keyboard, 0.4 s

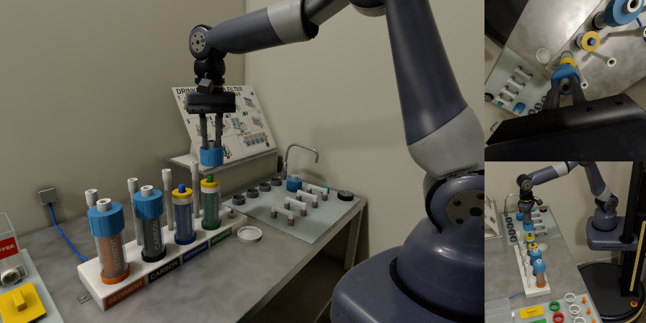R -74 155 638, 0 100 1, -95 0 -30, 23. Base. Camera 418, 0 31 95, 100 -1 0

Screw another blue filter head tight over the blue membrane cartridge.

> a56 f4 s64 q29 x23
